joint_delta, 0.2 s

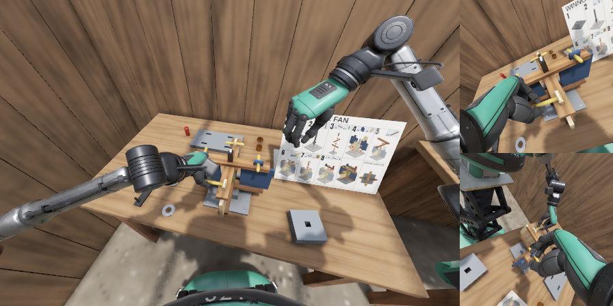R joints 55 51 -26 108 107 -105 -51, 399 -199 336, 0 0 -100, -23 97 0, 11, tips 15 34 124, 24 60 125, 7 60 125, -10 40 66, -21 39 60. L joints 48 50 -60 138 35 -78 70, 381 45 201, -3 -23 -97, -98 19 -1, 0, tips 15 -35 124, 16 -55 126, 6 -45 63, -10 -43 56, -22 -42 50. Torso joints 276. Base. Head -3 41. Camera 123 -5 591, 68 -4 -73, -6 -100 1

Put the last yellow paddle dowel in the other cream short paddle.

R500500500500500500500501t500499500m500501500r500500500l500500500 L502474488497484483507500t502491498i501510497m500500500r500500500l501501501 B500500500
